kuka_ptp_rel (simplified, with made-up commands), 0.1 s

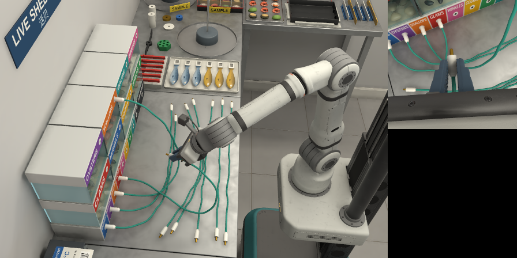R joints -31 3 108 -41 48 71, 554 170 213, 61 -20 -77, -31 -95 0, 12. Torso joints 377. Base. Camera 423 950 1181, 6 -68 -73, -99 -10 1

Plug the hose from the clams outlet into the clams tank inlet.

PTP_REL {A1 0.80, A2 2.74, A3 -3.05, A4 2.27, A5 -1.72, A6 -4.93}
GRIP(0.0)
